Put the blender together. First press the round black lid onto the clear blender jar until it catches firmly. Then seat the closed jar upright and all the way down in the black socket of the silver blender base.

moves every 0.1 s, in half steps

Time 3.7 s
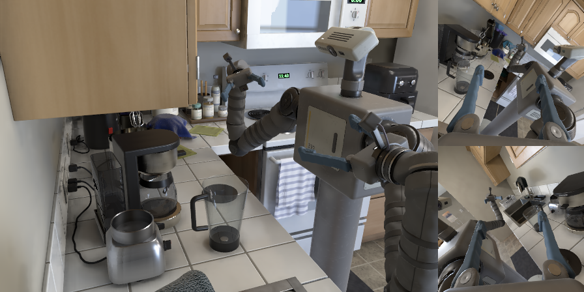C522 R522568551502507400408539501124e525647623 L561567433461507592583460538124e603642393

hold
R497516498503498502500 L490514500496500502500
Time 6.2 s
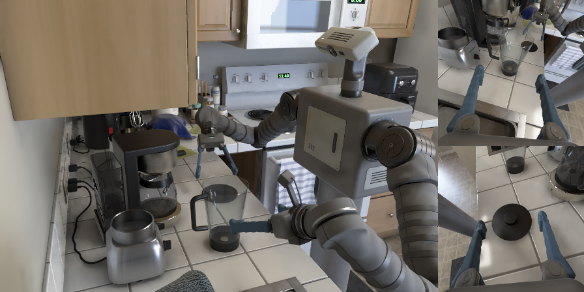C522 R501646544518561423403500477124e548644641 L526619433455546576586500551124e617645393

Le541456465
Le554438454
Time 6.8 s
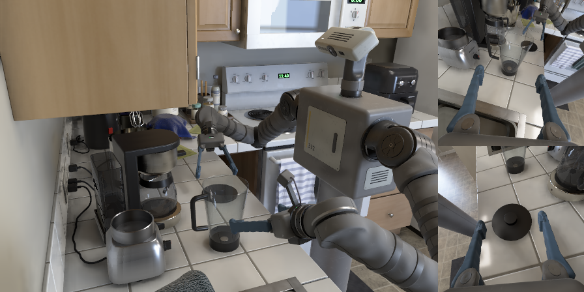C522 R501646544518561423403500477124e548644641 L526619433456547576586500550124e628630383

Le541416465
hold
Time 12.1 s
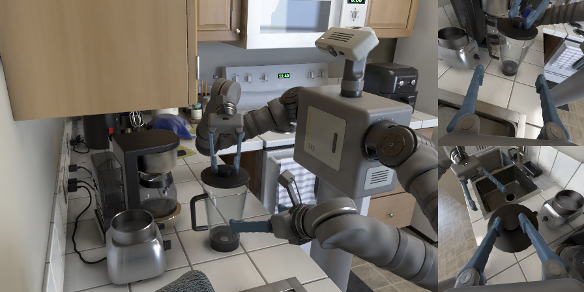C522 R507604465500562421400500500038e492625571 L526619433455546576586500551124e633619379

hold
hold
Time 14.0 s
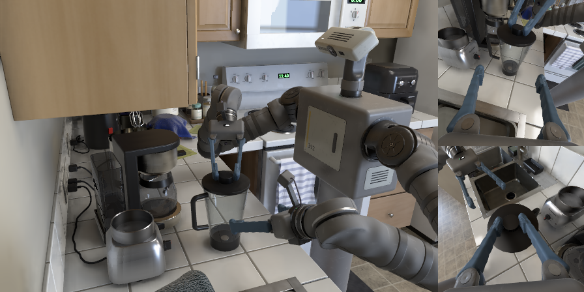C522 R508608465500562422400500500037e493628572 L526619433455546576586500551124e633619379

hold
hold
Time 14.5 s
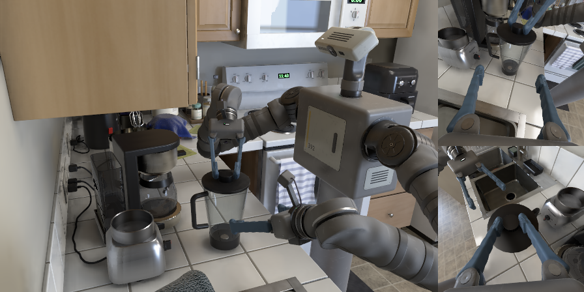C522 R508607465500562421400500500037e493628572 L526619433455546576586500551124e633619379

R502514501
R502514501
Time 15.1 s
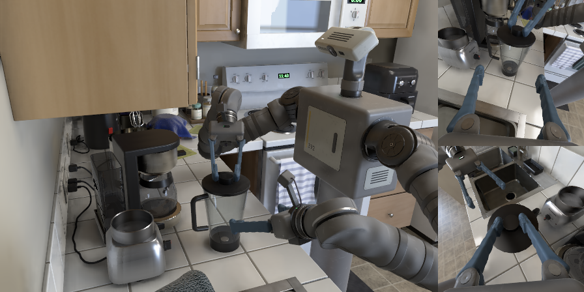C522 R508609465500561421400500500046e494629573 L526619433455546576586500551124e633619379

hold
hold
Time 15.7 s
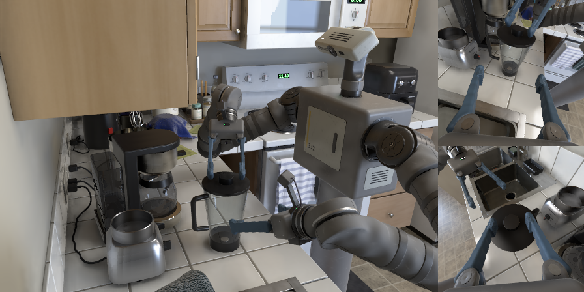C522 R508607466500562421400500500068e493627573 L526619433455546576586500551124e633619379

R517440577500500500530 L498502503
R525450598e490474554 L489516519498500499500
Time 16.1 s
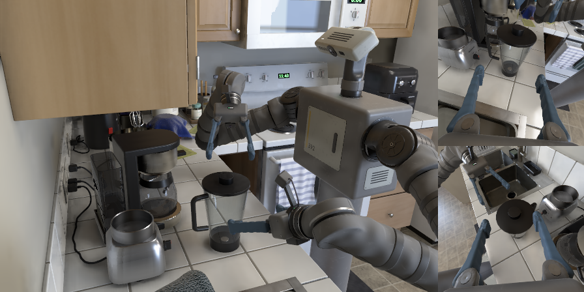C522 R511598480499561421400500501112e491623581 L525621435455547576586500551124e632621379

R536478617501500498512e505494577 L467552562495500497500
R532482605e507494568 L466554564495500497500
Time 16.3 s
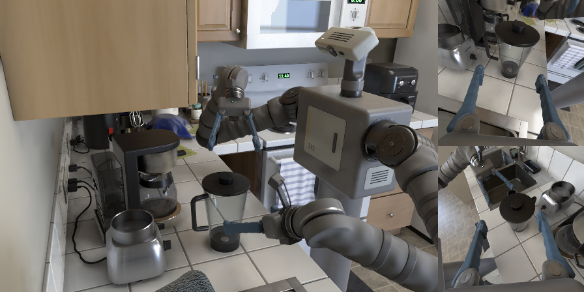C522 R514596489499561421400500501123e491622587 L522625440456548576586500550124e628624380

R527484587503498499500 L466550559495500497500
R516490557 L475538543
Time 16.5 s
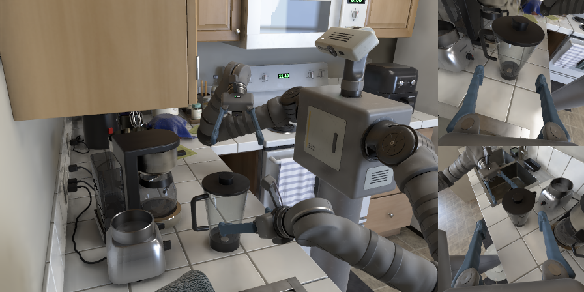C522 R517595497499561421400500501124e492622592 L519629445456550575586500550124e625627381

hold
L496508509498500499500
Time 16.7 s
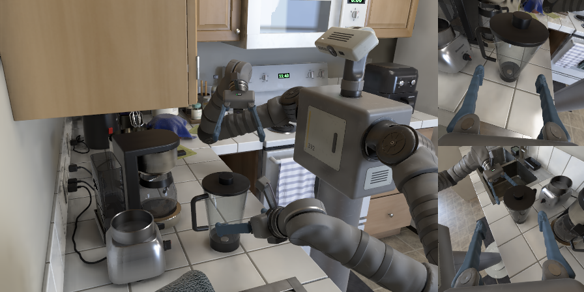C522 R518594500499562421400500501124e492621594 L518632448457550575586500550124e623628382

hold
R502500501
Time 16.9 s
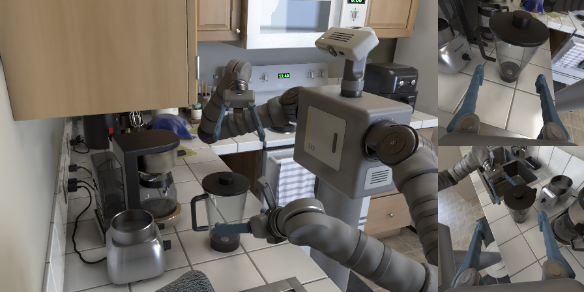C522 R518594501500562421400500500124e492621594 L518632448457551575586500550124e622628382

hold
L498502503
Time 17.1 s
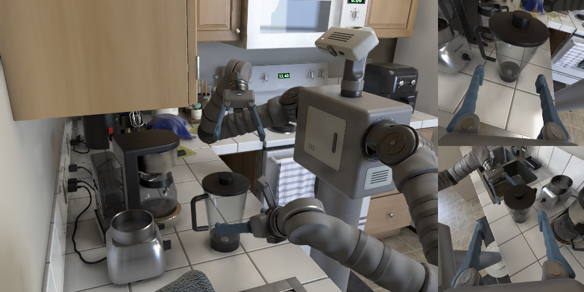C522 R518594501500562421400500500124e492621594 L518632448457551575586500550124e622628382

R500500500 L490508518
L482516534500498500500
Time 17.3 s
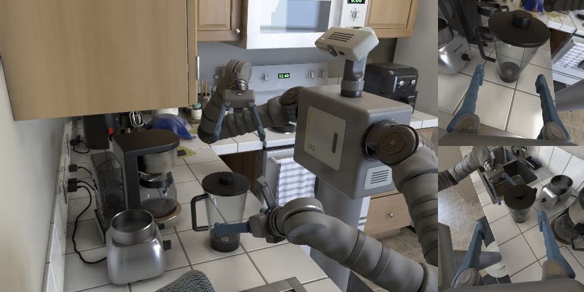C522 R518594501500562421400500500124e492621594 L517632450457551575586500550124e622629382

L473518547
L468514553
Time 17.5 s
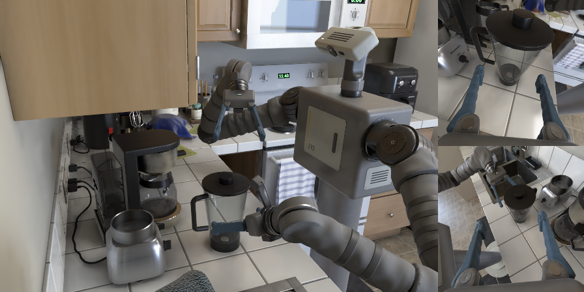C522 R518594501500562421400500500124e492621594 L515634453456551574586500551124e619630383

L467510555
L467506555
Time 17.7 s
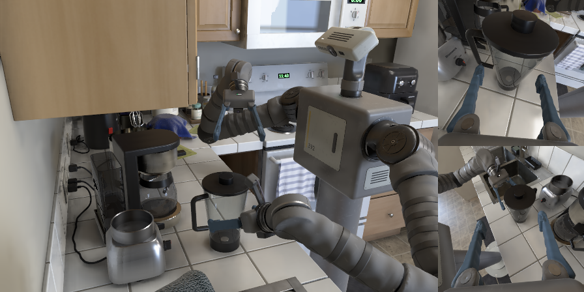C522 R518594501500562422400500500124e492621594 L512635458456551574586500551124e616632385

L468504553
L469504552
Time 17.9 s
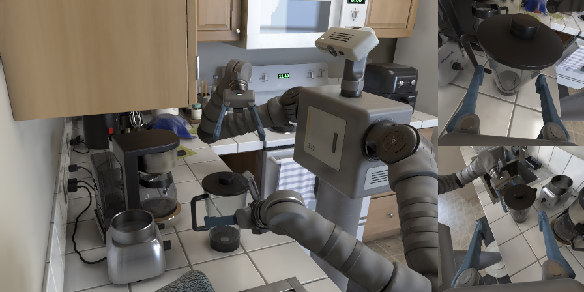C522 R518594501500562422400500500124e492621594 L510635462456551574586500551124e611634386

L478502538
hold
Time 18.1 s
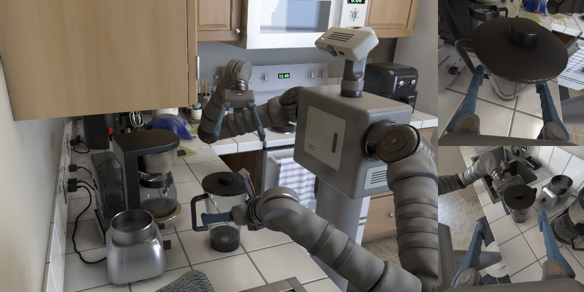C522 R518594501500562422400500500124e492621594 L508635465456551574586500551124e608635388

hold
hold
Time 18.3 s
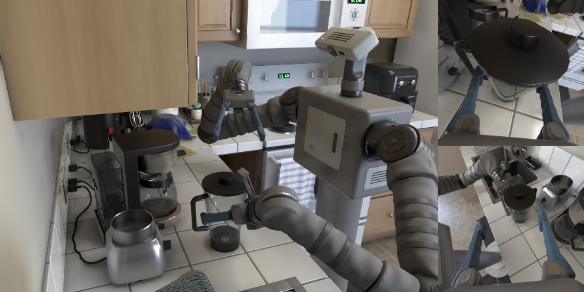C522 R518594501500562421400500500124e492621594 L508635466456551574586500551124e607635388

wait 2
L500500500500500500460
L500500500500500500460
L500500500500500500460
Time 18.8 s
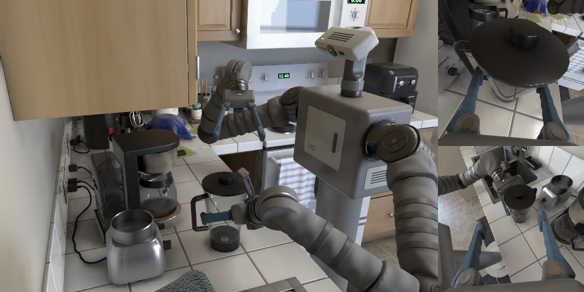C522 R518594501500562421400500500124e492621594 L508635466456551574586500551124e607635388

hold
L500500500500500500460
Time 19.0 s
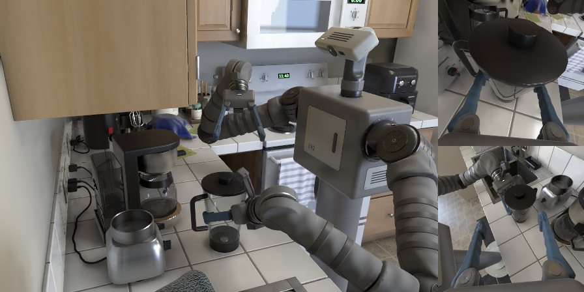C522 R518594501500562421400500500124e492621594 L508635466456551574586500551109e607635388

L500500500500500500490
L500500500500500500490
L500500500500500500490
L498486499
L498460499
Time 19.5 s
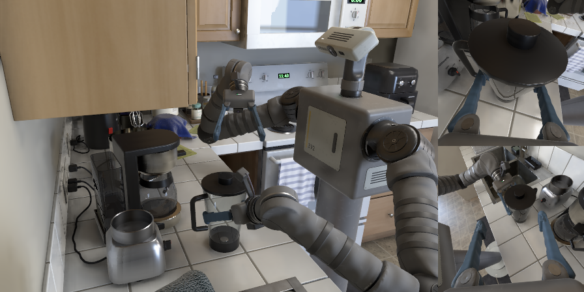C522 R518594501500562421400500500124e492621594 L508635466456551574586500551109e607635388

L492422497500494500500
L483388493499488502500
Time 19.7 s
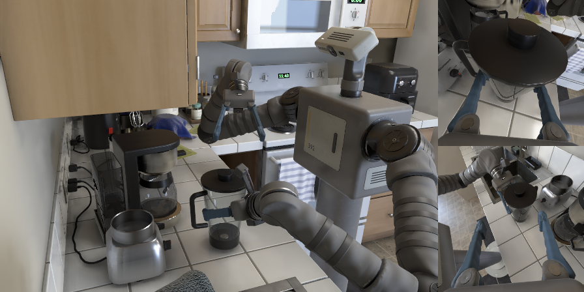C522 R518594501500562421400500500124e492621594 L507631466456551574586499551110e605633387

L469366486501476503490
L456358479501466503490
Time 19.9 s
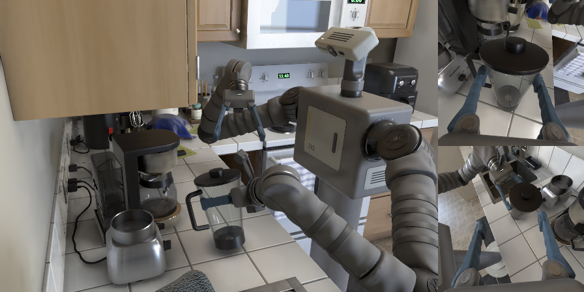C522 R518594501500562422400500500124e492621594 L505621465452551571583500556111e601629386

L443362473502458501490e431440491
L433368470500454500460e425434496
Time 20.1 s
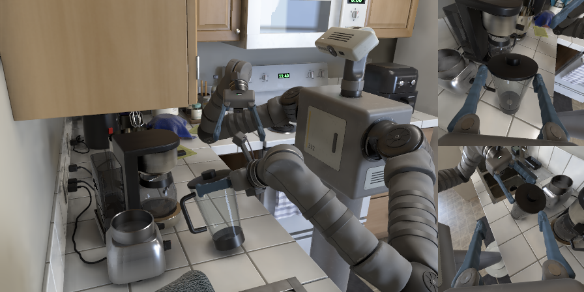C522 R518594501500562422400500500124e492621594 L501610463445551566577500564110e596624385

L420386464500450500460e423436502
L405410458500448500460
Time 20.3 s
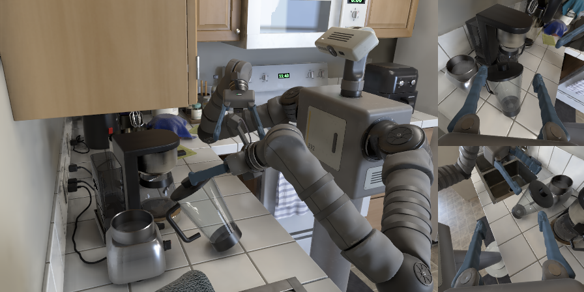C522 R518594501500562422400500500124e492621594 L495600460437551558568500574110e589619385

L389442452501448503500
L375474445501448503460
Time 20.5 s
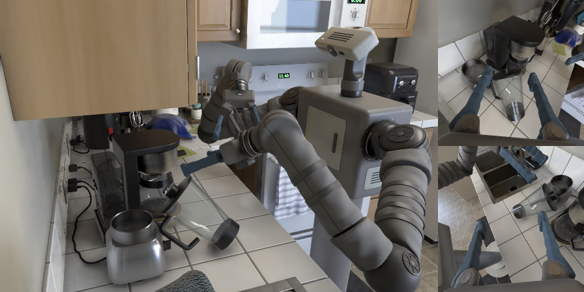C522 R518594501500562422400500500124e492621594 L487594457429551549557500583074e583614386

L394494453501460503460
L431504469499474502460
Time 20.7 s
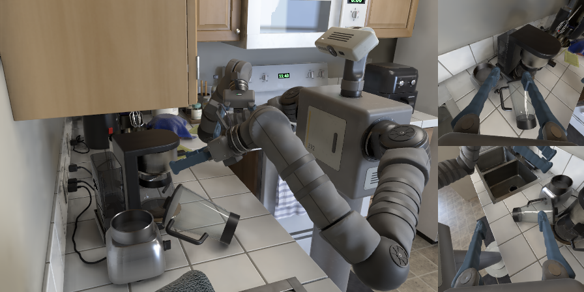C522 R518594501500562422400500500124e492621594 L477593453424551539546500589043e579612388

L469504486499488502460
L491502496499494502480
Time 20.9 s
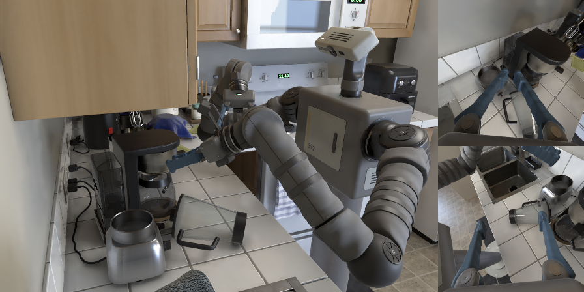C522 R518594501500562422400500500124e492621594 L474593451422551536541500591002e577612388

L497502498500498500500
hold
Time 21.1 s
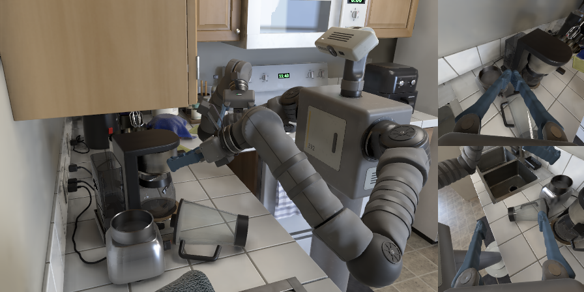C522 R518594501500562421400500500124e492621594 L473593451421551535541500591000e577612388

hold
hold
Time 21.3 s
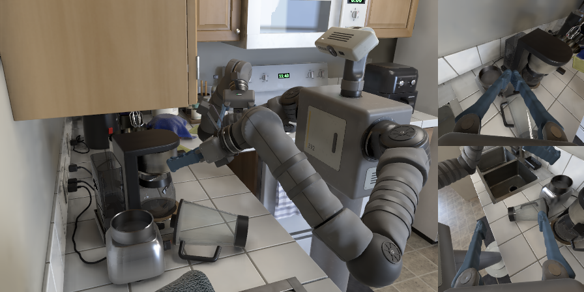C522 R518594501500562421400500500124e492621594 L473593451421551535541500591000e577612388

L507510505498496492510
L515522510495494482528
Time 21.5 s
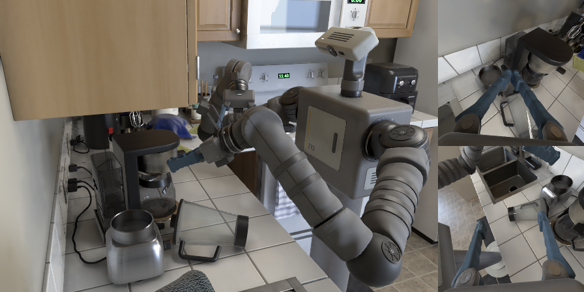C522 R518594501500562421400500500124e492621594 L474594451422552534540499592000e577612388

L526536518493490471500
L533544523491486464540
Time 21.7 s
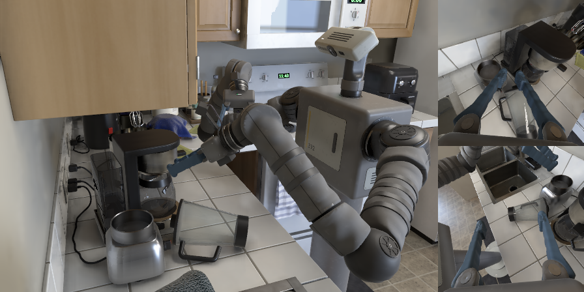C522 R518594501500562421400500500124e492621594 L476597453426559531537498593034e576609388

L539550525490484459525
L541554526489484456522
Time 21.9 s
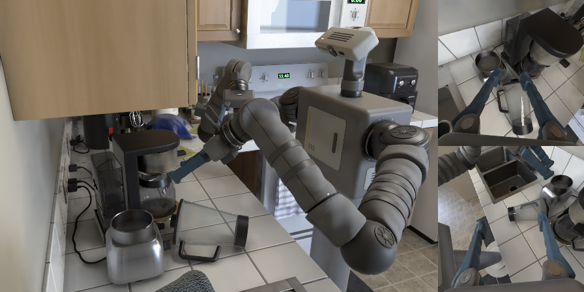C522 R518594501500562421400500500124e492621594 L479601455431568526533497594051e573605389

L541554526489484456500
L542554527489484456520
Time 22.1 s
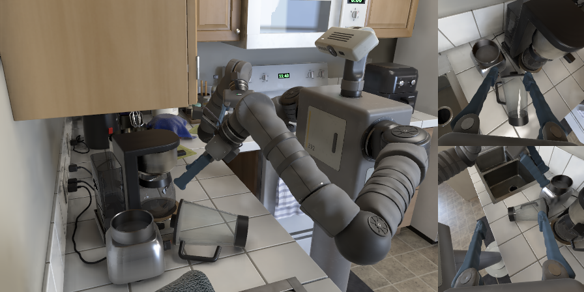C522 R518594501500562422400500500124e492621594 L482605457439576521528496596067e570600390

L542554527489482456500
L543554525490482454520
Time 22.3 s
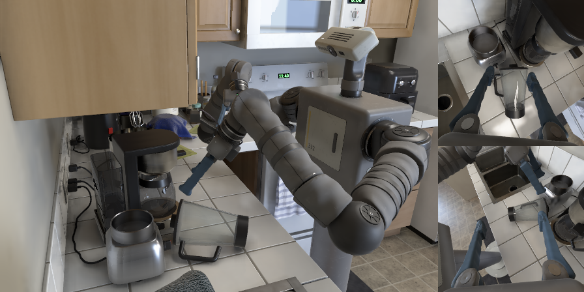C522 R518594501500562422400500500124e492621594 L486610459448584516523496597085e567596391

L542552524490482454500
L543552525490484454519
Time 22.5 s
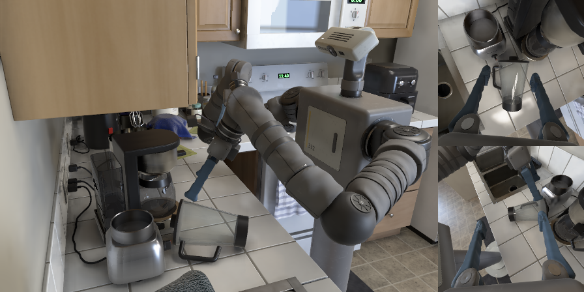C522 R518594501500562422400500500124e492621594 L489614461458590511518496598102e564593394

L543552525489484456500
L542550527489484456513
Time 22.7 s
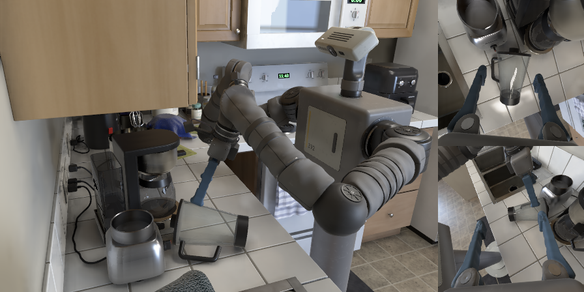C522 R518594501500562422400500500124e492621594 L492618463468595507513497599119e560590396

L537544523490486462500
L531536519491488467500
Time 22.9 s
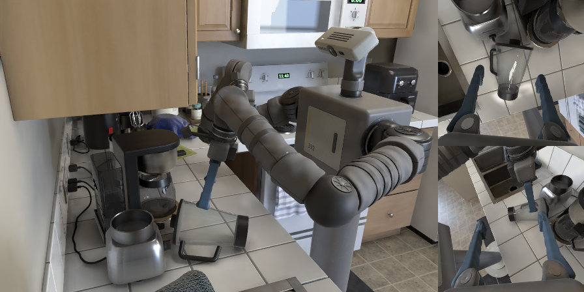C522 R518594501500562422400500500124e492621594 L495622465479598503509499600124e557587399

L521524512493492478500
hold
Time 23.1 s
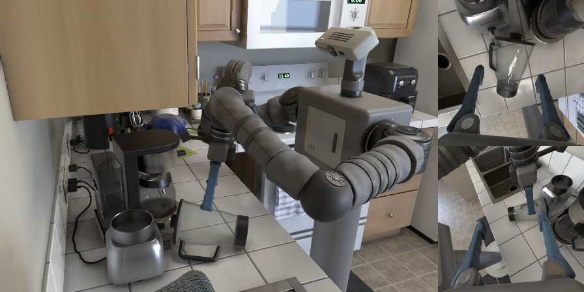C522 R518594501500562422400500500124e492621594 L497624466485599501506500600124e555586402

hold
hold
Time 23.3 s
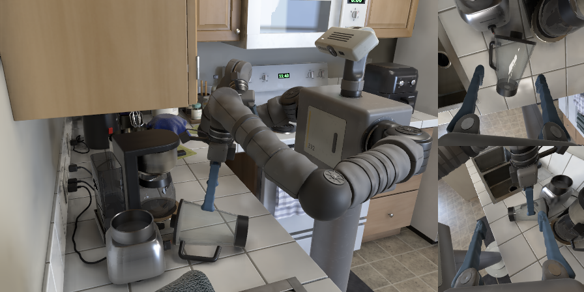C522 R518594501500562421400500500124e492621594 L497624466486599500506501600124e554585402

hold
L499520502
L497540501e500536500
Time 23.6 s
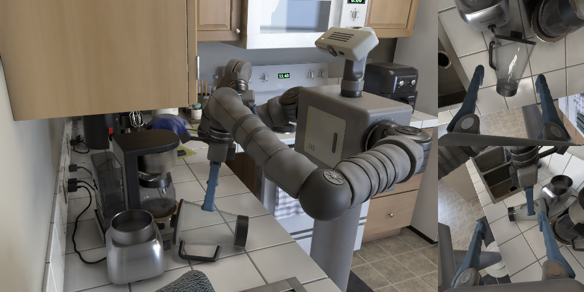C522 R518594501500562421400500500124e492621594 L497624466486599500506500600124e554586402

L494560501
L493568500
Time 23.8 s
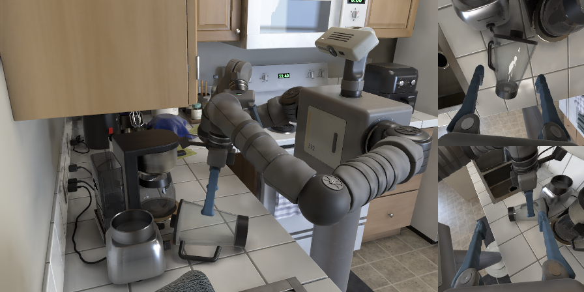C522 R518594501500562421400500500124e492621594 L497629466486599500506500600124e554589402

L493566500
L493562500
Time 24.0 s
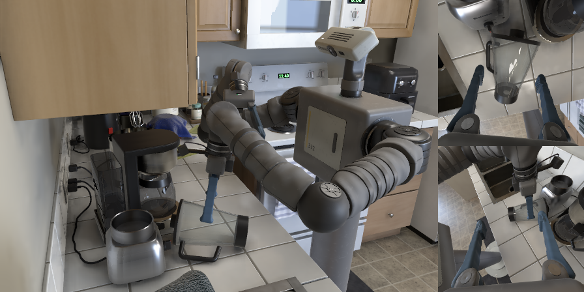C522 R518594501500562421400500500124e492621594 L496634466486599500506500600124e555593402

L493556500
L494554501
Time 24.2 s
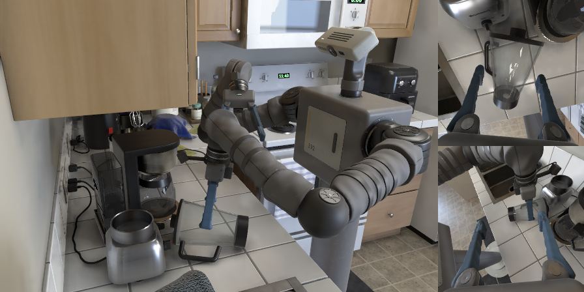C522 R518594501500562421400500500124e492621594 L496639466486599500506500600124e555596402

L494552501e507518497
L494550501e507516497
